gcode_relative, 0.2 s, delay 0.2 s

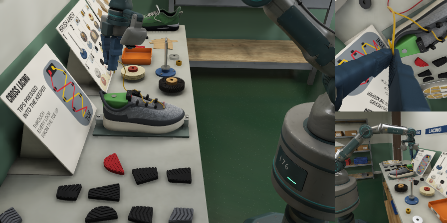R 680 -318 1046, 22 11 -97, -39 92 1, 0. Base. Camera 849 650 1502, -29 -79 -54, -94 34 2

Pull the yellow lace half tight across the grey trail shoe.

G91 G1 X-10.9 Y22.9 Z-2.2 A1.8 B-2.8 C18.6 S0.0
